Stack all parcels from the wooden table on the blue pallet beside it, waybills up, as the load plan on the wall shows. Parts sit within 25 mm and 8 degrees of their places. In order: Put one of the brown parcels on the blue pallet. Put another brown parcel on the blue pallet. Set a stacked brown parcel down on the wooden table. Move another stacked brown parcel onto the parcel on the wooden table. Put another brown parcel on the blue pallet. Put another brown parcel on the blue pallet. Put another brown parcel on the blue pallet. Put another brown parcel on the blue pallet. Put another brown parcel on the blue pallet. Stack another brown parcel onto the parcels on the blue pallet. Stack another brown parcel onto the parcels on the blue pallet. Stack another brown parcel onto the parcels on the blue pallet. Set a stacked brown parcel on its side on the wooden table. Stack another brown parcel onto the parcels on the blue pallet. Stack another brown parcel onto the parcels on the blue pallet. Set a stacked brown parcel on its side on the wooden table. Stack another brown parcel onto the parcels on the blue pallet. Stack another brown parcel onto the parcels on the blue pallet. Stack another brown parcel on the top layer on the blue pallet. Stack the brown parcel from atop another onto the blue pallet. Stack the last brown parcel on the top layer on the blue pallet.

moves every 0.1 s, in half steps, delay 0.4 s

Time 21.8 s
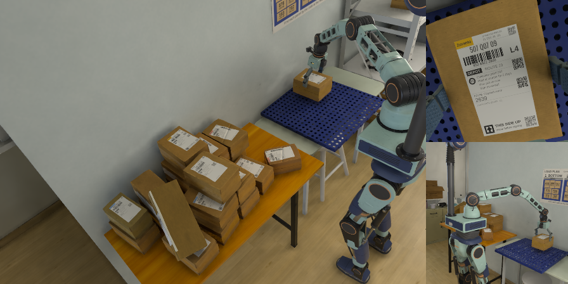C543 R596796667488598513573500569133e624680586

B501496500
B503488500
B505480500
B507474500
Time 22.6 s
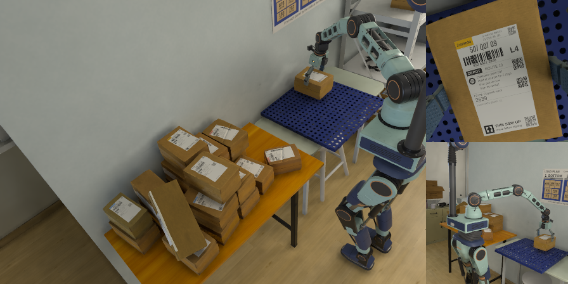C543 R599796672488598513573500569133e627679590

B505482500
B503489500
hold
hold
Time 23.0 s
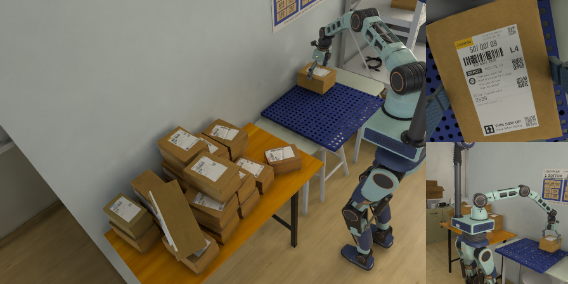C543 R606796684488598513573500569133e634680602

hold
hold
R502498501
hold
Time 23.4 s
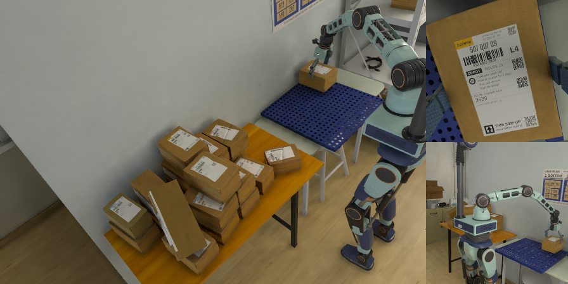C543 R608796688488598513573500569133e637680607

hold
hold
R489504512
R478512522498500499500
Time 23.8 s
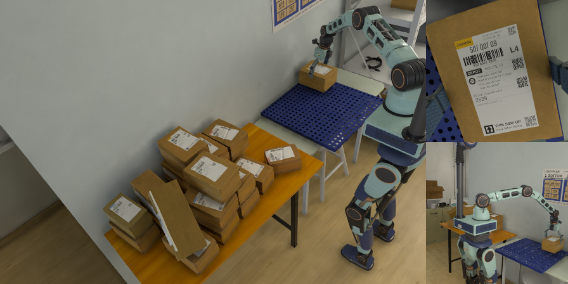C543 R608796687488598513573500569133e637679607

R481526517
R493536508
R500532500
R500522500
R500512500
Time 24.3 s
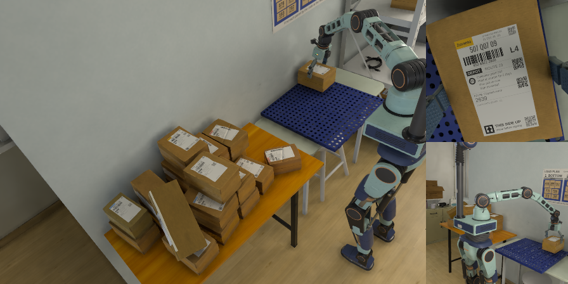C543 R606797690488599512573501569133e635685608

hold
hold
R500504500501500498510
hold
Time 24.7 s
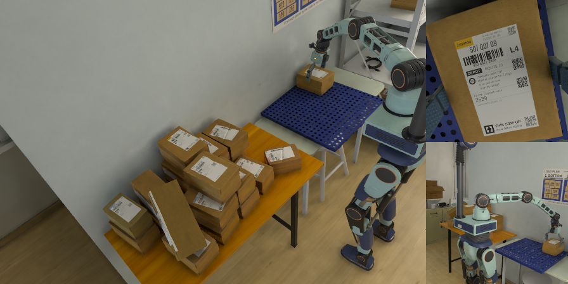C543 R605804691488599512573500569133e634692608

hold
hold
R500496500
R500478500
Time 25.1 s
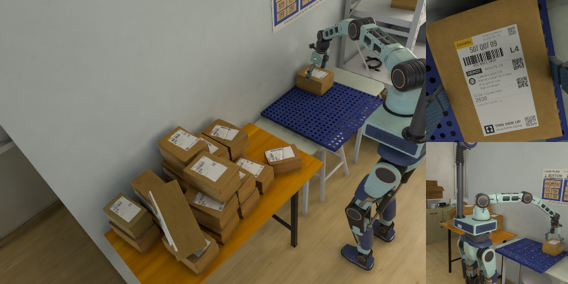C543 R605804691488599512573500569133e634693608

R498462496
R487454479
R471454458498500499500
R455456438497498498500
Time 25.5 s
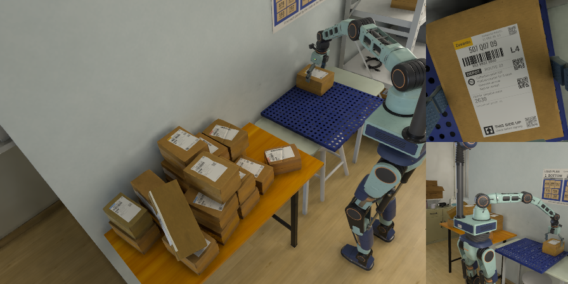C543 R605805691488599513573500569138e634693608

R448462422
R443462414496498495500
R444462417496498495500
R443464419495498497500
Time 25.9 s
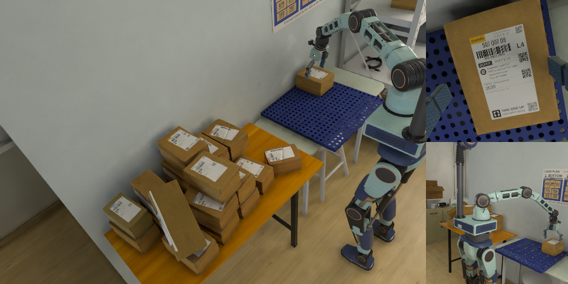C543 R602796686488599513573500569138e632680606

R442464416495498497500
R442462416495498497500
R442462416495498497500
R444464417495498497500
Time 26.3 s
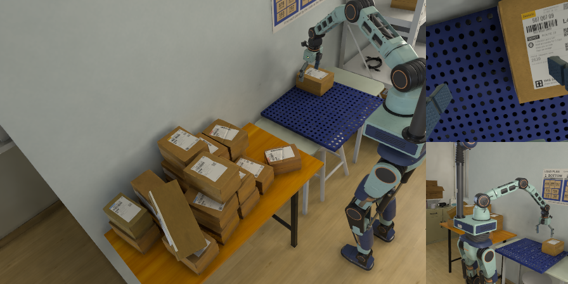C543 R589787668491599511572499570138e624663598

R441462413495498497500
R440462415496498495500
R442464416496498495500
R444464417495498497500
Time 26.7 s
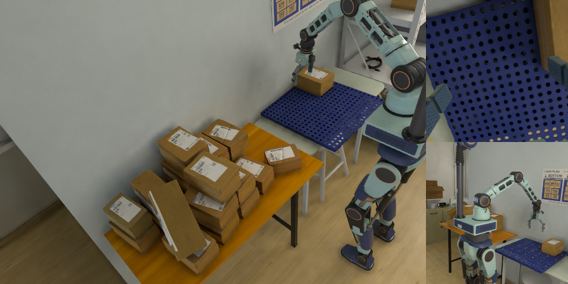C543 R575778648493599508571500571138e615649584

R444462417495498497500
R442464416495498497500
R440464415497498498500
R442462416497498498500
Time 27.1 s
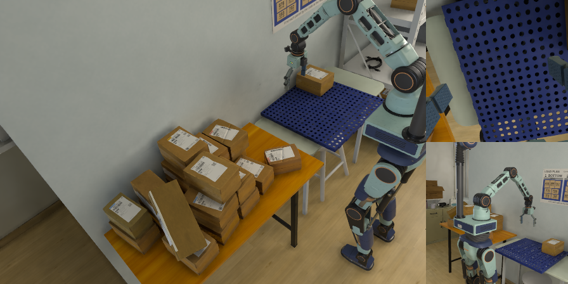C543 R564770631495600506570499572138e610643575

R444462417495498497500
R445466423496498495500
R448468426
R459474439497498498500
